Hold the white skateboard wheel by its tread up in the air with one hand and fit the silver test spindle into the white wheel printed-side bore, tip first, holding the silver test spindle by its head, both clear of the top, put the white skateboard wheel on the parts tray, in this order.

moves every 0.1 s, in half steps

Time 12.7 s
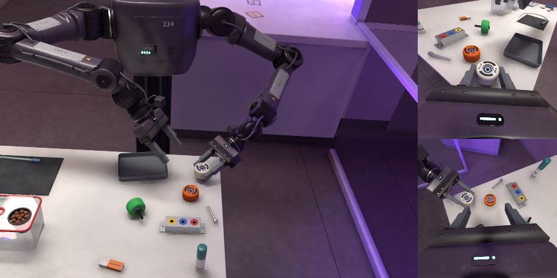C539 R490691465565570470464494407080e372627494 L513719474426542447442500581051e591664578

R474522539493514470500 L498522502
R481514527495510478500 L498514502500500500515
R491506514 L500506502
hold
R500500502
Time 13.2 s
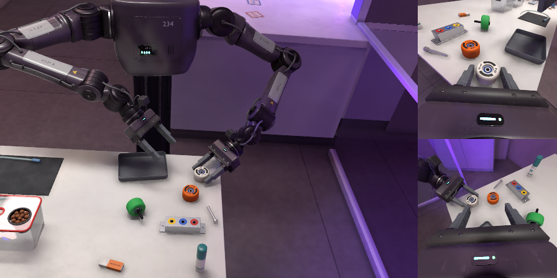C539 R486695471573557462456497410080e361635502 L513723474426542447442500581066e590666577

hold
hold
L500496502
R504502504498502498500 L506482506
R508504508 L513464511
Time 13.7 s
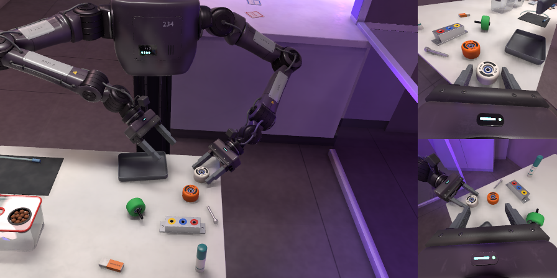C539 R486695471573557462456497410080e362636502 L513722474426543447442500581066e590665578

R515508513500502496500 L522444509512494497500
R519510515500502494500 L530432501526488495500
R523514517498502494500 L527446471540480492500
R529518521498502494500e527522481 L519470443552472490470
R533522521498504492500e533526478 L513488431558466489500
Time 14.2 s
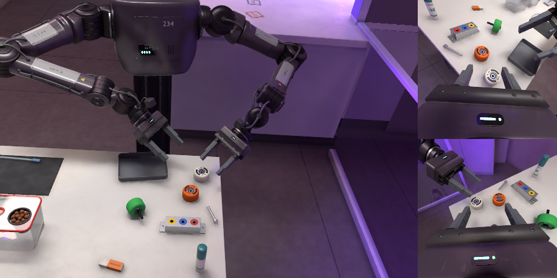C539 R492698475574554460454498411080e366640498 L520709471435557451432484572066e592660572

R535524520498504492500e535528478 L511498431555460485500
R537526520498504492500 L507502438551458484500
R537524518498504492500 L505500444549456482500e446478368
R535524516498504494500 L508502446547454480500e444446370
R532522509498502494500 L509500442543452478500e436424377
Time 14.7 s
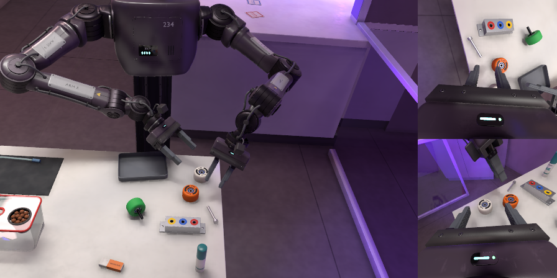C539 R503706479576548456450500413080e377649493 L523709451464588469407470522036e579657538

R526520503 L509500440539450476500e419418384
R520516501498500498500 L509500440533450474500e401416392
R512512499 L508504450525460477500e400432419
R506506500 L506510460517470481500e403454440
R506502502 L506516466511474485500e402470448
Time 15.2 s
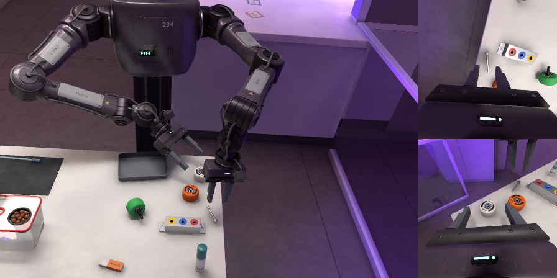C539 R508711479577546455450500414080e383653491 L525710437491599486403488479036e556638513

R506502500 L507516468509476486500e388478453
R502502500 L503516476508484490500e388490465
L499522486506492494500e401502479
L502526494504494496500e401512487
L504508492498496496500e414518494
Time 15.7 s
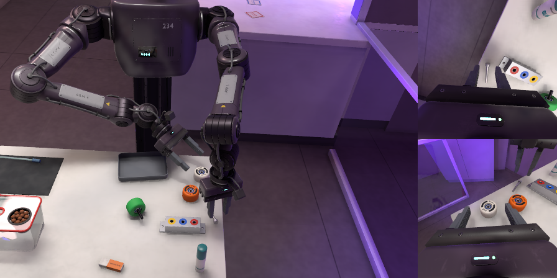C539 R509711479577546455450500413080e383654491 L526716429502600495407500463036e529636505

L500496496e448512498
hold
hold
hold
hold
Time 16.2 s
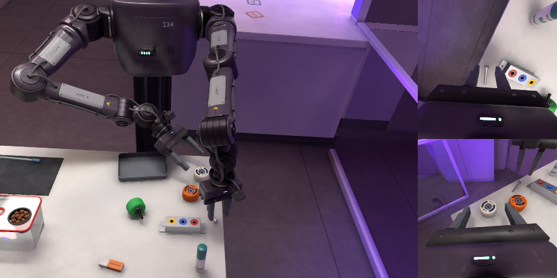C539 R509711479577545455450500413080e383654491 L526716427503600493407500462036e522637505

hold
hold
R500498504
hold
hold
R510514496 L500510510500500502490e510504500
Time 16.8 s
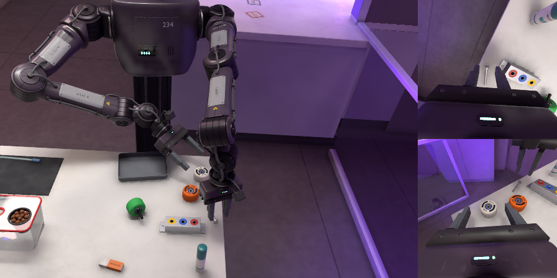C539 R509711479577545455450500413080e383654491 L526716427503600493407500462036e522637505

R522530489500500498486 L500524510e518506501
R531542485 L502534510500502500500e514512501
R533546480 L500536510e504516502
R525536487 L500530508e496516502
R516520493500502500500 L500518508
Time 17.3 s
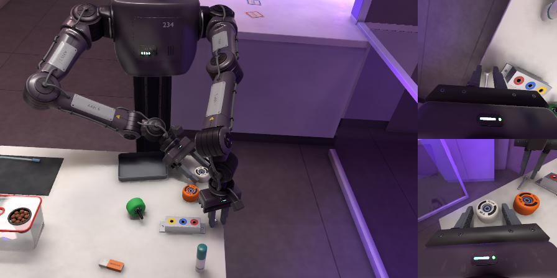C539 R516721474577545455450500413066e392659490 L527725427502600494407500463026e525639505

R506508500 L498506510
hold
hold
R500498502500500500460 L500498508500500500474
R500498502500500500460
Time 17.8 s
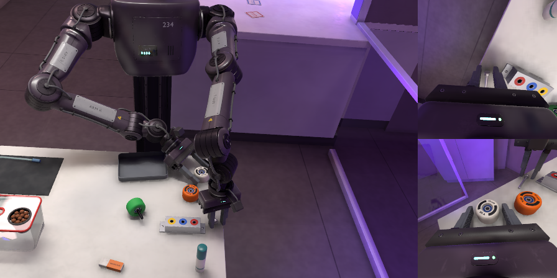C539 R517723474577545455449501414066e393660490 L527726427503600494407500463026e525640505

R500498502500500500460
hold
hold
R500500502500500500460
R500500502500500500490
R500500502500500500490
R500500502500500500490
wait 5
